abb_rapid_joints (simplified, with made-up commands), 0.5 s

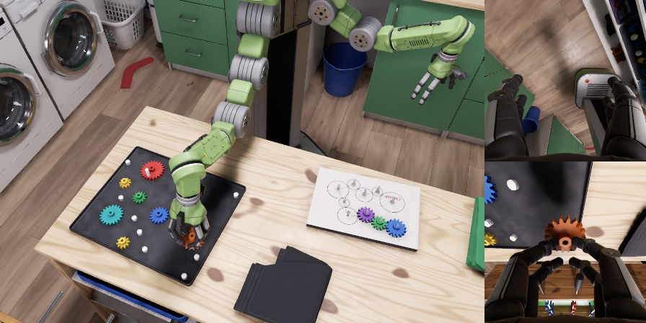R joints 52 36 22 60 134 128 45, 461 -680 110, 16 -21 -96, 80 60 0, 16, tips 19 -16 147, 18 17 147, -18 13 145, -18 -11 145. L joints 26 -35 92 61 71 -161 135, 398 349 97, 0 0 -100, 0 -100 0, 126, tips 18 74 147, 18 -74 147, -18 -74 147, -18 74 147. Torso joints 634. Base. Camera 1037 -808 1148, -55 30 -78, 52 85 -4
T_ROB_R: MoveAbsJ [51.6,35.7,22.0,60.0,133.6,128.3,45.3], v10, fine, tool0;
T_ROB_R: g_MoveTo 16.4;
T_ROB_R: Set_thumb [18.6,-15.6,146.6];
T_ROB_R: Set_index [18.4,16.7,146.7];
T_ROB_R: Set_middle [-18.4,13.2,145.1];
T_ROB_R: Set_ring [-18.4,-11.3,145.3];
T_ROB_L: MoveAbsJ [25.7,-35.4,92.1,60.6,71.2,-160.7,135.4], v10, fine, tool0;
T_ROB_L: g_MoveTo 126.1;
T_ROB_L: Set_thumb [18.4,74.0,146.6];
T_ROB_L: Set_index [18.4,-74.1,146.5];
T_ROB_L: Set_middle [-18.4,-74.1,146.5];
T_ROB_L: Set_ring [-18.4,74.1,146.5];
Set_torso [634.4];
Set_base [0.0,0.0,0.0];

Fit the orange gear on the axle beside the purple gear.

T_ROB_R: MoveAbsJ [43.0,24.2,30.3,68.3,126.7,138.2,38.8], v200, fine, tool0;
T_ROB_R: g_MoveTo 1.5;
T_ROB_R: Set_thumb [18.7,-12.9,145.6];
T_ROB_R: Set_index [18.4,12.4,145.6];
T_ROB_R: Set_middle [-18.4,13.3,145.0];
T_ROB_R: Set_ring [-18.4,-11.5,145.4];
Set_base [0.0,0.1,0.0];
